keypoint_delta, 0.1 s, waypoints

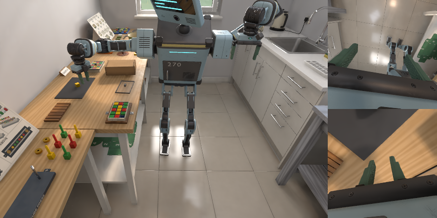R -507 580 1072, 0 100 1, 50 -1 87, 34. L 433 376 973, 0 100 0, -100 0 6, 110. Base. Camera 675, 0 60 80, 100 -1 0

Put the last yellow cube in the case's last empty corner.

R427506558493500503505500495 L500499500500500500500500500 B500500500
